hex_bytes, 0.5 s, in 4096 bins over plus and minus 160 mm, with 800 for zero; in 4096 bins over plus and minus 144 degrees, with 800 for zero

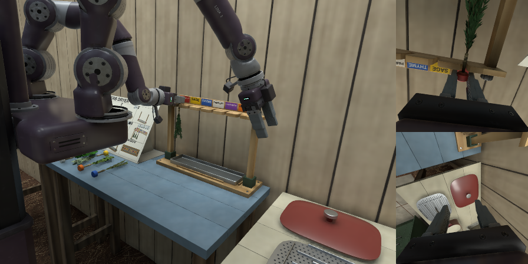R 199 157 663, 43 90 6, 56 -32 76, 60. L -74 147 1060, 58 14 81, -81 0 58, 25. Base. Camera 1277, 1 26 96, 100 -5 0

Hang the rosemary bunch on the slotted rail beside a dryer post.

8008008008008008005CA8157F78C5800800800941800800800
